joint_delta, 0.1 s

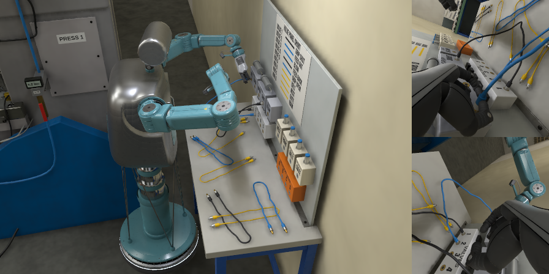R joints 109 29 -85 122 73 -58 3, 425 24 266, 50 0 -87, 0 100 0, 11, tips 17 28 107, 17 66 108, 7 43 74. L joints 90 57 -75 92 109 -63 -70, 556 241 207, 42 -1 -91, 5 100 1, 2, tips 19 -34 106, 22 -57 107, 7 -45 63. Torso joints 319. Base. Camera 117 -1546 1245, 9 79 -61, 99 -13 -2

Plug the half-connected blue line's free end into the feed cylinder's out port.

R500499500498500500499501t500500500i500500500m500500500 L497498503492508498489498t501483491i500516489m500500499 B500500500
